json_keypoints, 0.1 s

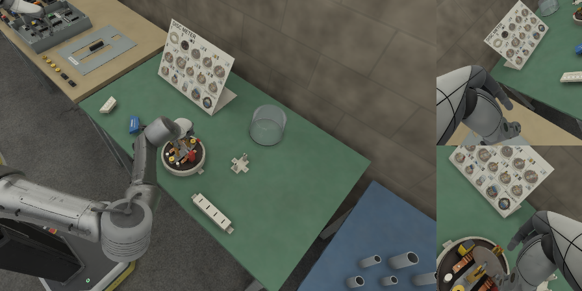R 618 -318 164, 0 1 -100, 96 28 0, 29, tips 13 19 134, 17 82 135, 7 47 80, -11 43 71. L 526 439 315, 0 0 -100, -87 50 0, 12, tips 15 -31 134, 16 -71 135, 7 -47 80, -11 -43 71. Base. Camera 286 -822 1044, 39 37 -84, 69 -73 1
{"right": {"points": [618.7, -318.7, 284.1, 594.7, -324.4, 164.1, 641.7, -310.8, 164.1], "thumb": [13.4, 19.3, 134.1], "index": [16.6, 81.9, 135.3], "middle": [6.8, 46.9, 80.2], "ring": [-10.7, 43.5, 71.2]}, "left": {"points": [525.7, 439.1, 434.5, 511.8, 447.2, 314.5, 539.4, 431.3, 314.5], "thumb": [15.4, -31.0, 134.0], "index": [16.4, -71.2, 135.5], "middle": [6.6, -46.9, 79.8], "ring": [-10.7, -43.2, 70.8]}, "base": [0.0, 0.0, 0.000]}

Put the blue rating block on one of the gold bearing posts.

{"right": {"points": [614.3, -282.5, 287.0, 592.3, -293.9, 167.0, 634.6, -269.2, 166.9], "thumb": [13.9, 19.7, 134.1], "index": [16.6, 81.4, 135.2], "middle": [6.7, 46.6, 80.3], "ring": [-10.7, 43.8, 70.5]}, "left": {"points": [525.7, 439.3, 434.5, 511.9, 447.4, 314.5, 539.4, 431.5, 314.5], "thumb": [15.1, -31.5, 133.9], "index": [16.2, -70.7, 135.4], "middle": [6.5, -47.0, 80.0], "ring": [-10.7, -43.1, 70.8]}, "base": [0.1, -0.1, 0.000]}
